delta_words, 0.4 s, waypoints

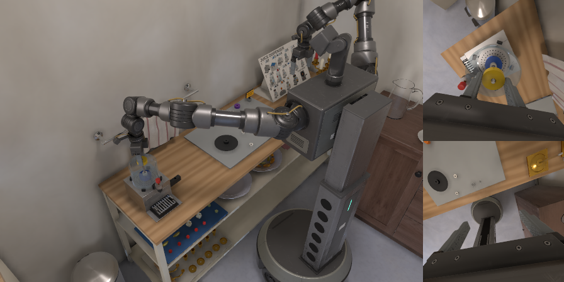R 422 919 1575, 0 100 0, 79 0 61, 110. L -359 1100 1131, 0 100 -1, -4 1 100, 47. Base. Camera 2094, -2 66 75, 100 4 0

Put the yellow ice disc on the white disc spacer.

R right 0 L down 45 tipaway 0 close 5 B500500500
